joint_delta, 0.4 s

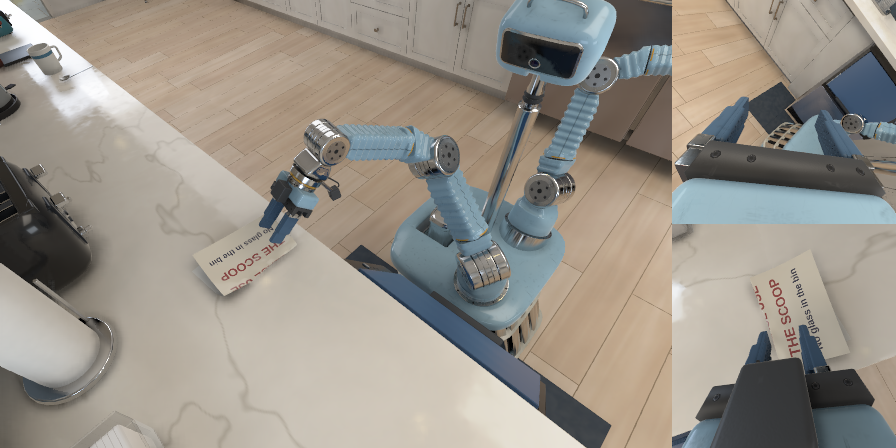R joints 31 -43 -50 67 -39 71 -2, -262 -611 980, -15 -69 -71, -98 21 0, 42. L joints -14 -14 -23 86 26 89 127, 381 294 964, 35 -73 -59, -74 -60 30, 94. Torso joints 252. Camera 224 -837 1591, -49 41 -76, 71 70 -8

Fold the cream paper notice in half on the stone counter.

R347443440296493621280508 L500500500501500499500500
